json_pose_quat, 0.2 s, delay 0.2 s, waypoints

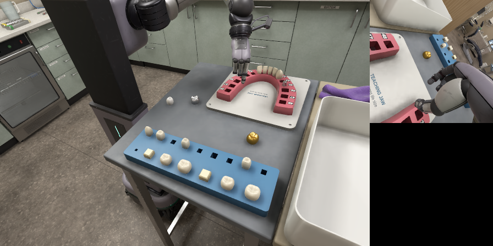R 34 -505 104, 1 2 -100, -93 -38 -2, 22, tips 12 15 104, 13 63 106, 6 36 62, -8 34 55. Base. Camera -553 -708 477, 58 46 -67, 52 -84 -13
{"arm": {"position": [0.034, -0.505, 0.104], "rotation": [0.011, -0.830, 0.558, -0.002], "gripper": 0.022, "thumb": [0.012, 0.015, 0.104], "index": [0.013, 0.063, 0.106], "middle": [0.006, 0.036, 0.062], "ring": [-0.008, 0.034, 0.055]}, "base": [0.000, 0.000, 0.000]}

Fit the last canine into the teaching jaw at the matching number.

{"arm": {"position": [-0.118, -0.446, 0.104], "rotation": [0.004, -0.764, 0.645, 0.002], "index": [0.012, 0.063, 0.106], "middle": [0.006, 0.037, 0.062], "ring": [-0.009, 0.034, 0.054]}, "base": [0.001, 0.000, 0.000]}
